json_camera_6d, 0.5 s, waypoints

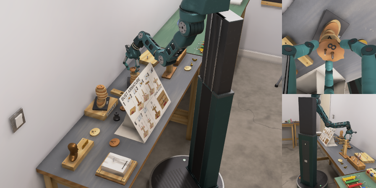R -50 -173 2436, 1 81 58, 100 0 -1, 51, tips 0 -33 152, 30 17 152, -29 17 152. Base. Camera 1409, 0 -81 -58
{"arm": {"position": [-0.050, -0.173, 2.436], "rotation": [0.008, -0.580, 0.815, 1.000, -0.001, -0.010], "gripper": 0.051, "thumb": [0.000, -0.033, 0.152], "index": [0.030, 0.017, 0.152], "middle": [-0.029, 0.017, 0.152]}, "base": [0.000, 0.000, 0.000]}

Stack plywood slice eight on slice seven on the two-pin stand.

{"arm": {"position": [-0.050, -0.152, 2.451], "rotation": [0.007, -0.581, 0.814, 1.000, 0.000, -0.009], "gripper": 0.039, "thumb": [0.000, -0.030, 0.151], "index": [0.026, 0.016, 0.151], "middle": [-0.025, 0.015, 0.151]}, "base": [0.000, 0.000, 0.000]}
